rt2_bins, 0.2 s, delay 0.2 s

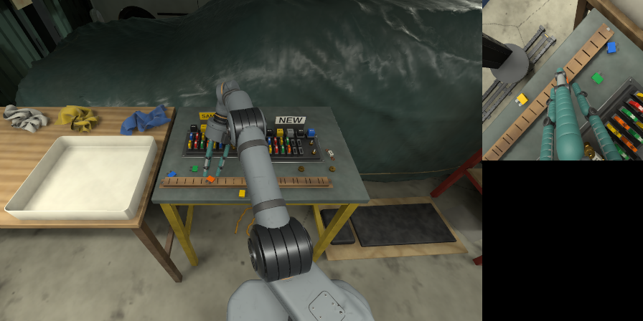R 566 287 71, -39 26 -88, 13 97 23, 44. Base. Head 0 49. Camera 18 169 754, 66 0 -75, 0 -100 0

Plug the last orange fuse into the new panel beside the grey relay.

0 126 128 121 128 128 129 167 128 128 128 128 128
